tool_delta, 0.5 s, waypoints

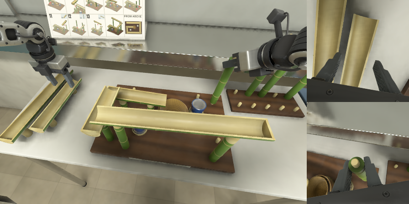R 244 293 388, -21 69 69, 96 0 29, 25. L -367 428 438, 0 100 0, 99 0 -14, 64. Base. Head 8 52. Camera 513, 0 78 62, 100 0 0

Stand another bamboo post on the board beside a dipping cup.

R489500511500500500498 L500500500 E500500
